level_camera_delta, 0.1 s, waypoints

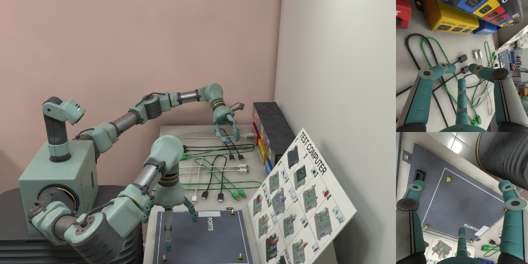R -81 722 960, 0 100 0, -2 0 100, 142, tips 0 -82 147, 71 41 147, -71 41 147. L 146 742 1596, 36 59 -72, 26 -81 -53, 30, tips 0 23 146, 20 -11 146, -20 -12 147. Base. Camera 805, 0 41 91, 100 0 0

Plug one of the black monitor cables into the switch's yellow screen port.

R501500500500500500500 L494500496500522500499t500500500i500500500m500500500 B500500499
